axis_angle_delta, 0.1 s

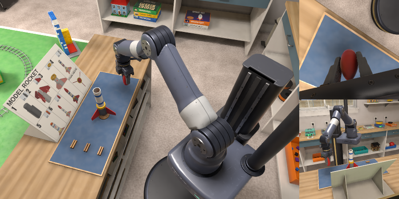R -5 -584 96, 0 0 -100, 12 99 0, 33. Base. Camera 445 115 970, -41 -46 -79, -75 67 0

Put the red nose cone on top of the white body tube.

position: 2.2 0.6 5.3; rotation: 0.99 -0.15 0.01 0.1; gripper: 0.0
